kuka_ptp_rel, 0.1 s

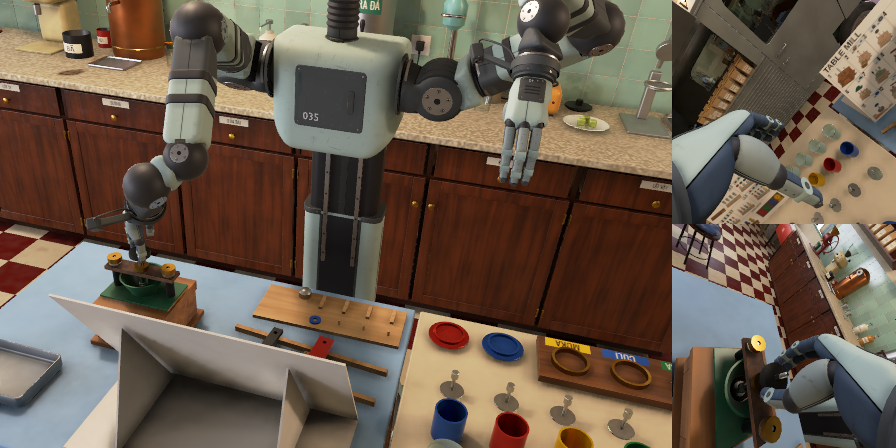R joints 121 -7 10 82 54 -63 108, 464 -250 182, -1 -1 -100, -76 -65 1, 30, tips 13 18 104, 20 61 105, 6 60 106, -8 34 50. L joints 170 61 47 110 79 -17 -47, 438 345 444, 0 0 -100, -100 0 0, 81, tips 13 10 103, 18 -89 104, 3 -89 105, -11 -90 102. Torso joints 814. Base. Camera 1241 282 776, -84 -19 -51, -25 97 6

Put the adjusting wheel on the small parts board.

R: PTP_REL {A1 2.84, A2 -1.31, A3 0.60, A4 6.21, A5 -2.77, A6 8.34, A7 -5.04}
R: GRIP(15.3)
